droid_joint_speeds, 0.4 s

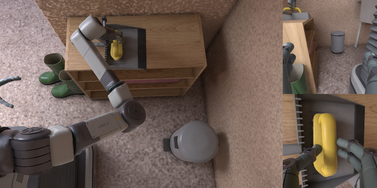R joints 41 51 -32 107 31 -94 120, 645 -447 706, 27 -30 -92, -1 -95 31, 28, tips 0 -23 145, 12 21 146, -12 22 147. L joints 11 18 -8 93 103 -90 -11, 432 90 589, -15 -99 -7, -99 15 -8, 126, tips 0 75 145, 12 -74 147, -12 -74 147. Torso joints 122. Camera 88 -535 1676, 27 -3 -96, -4 -100 2

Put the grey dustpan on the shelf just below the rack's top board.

[-0.01, 0.03, 0.05, 0.13, 0.03, -0.09, 0.02, 0.76, 0.000, -0.003, 0.000, 0.000, 0.003, 0.000, 0.000, 0.000, 0.000, 0.00, 0.00, 0.00, 0.00, 0.00, 0.00, 0.00, 0.00, 0.000, 0.000, 0.000, 0.000, 0.000, 0.000, 0.000, 0.000, 0.000, 0.000]
